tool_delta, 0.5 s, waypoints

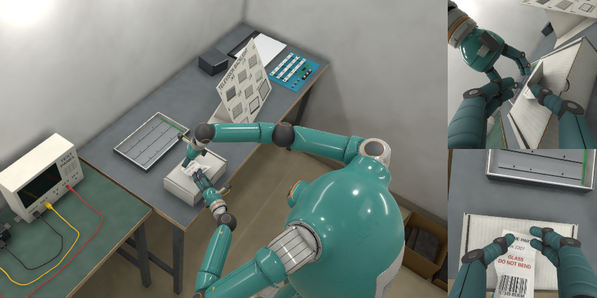R -30 1281 1017, -23 95 22, 44 -10 89, 24, tips 0 -21 145, 12 20 146, -12 20 146. L 25 1268 932, -42 6 91, 55 81 20, 28, tips 0 23 146, 12 -22 147, -12 -22 147. Base. Camera 1386, 7 76 65, 100 -9 0

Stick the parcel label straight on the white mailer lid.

R491535501500500500501t500500500i500500500m500500500 L498503502500500500488t500492497i500507498m500506498 B500500500
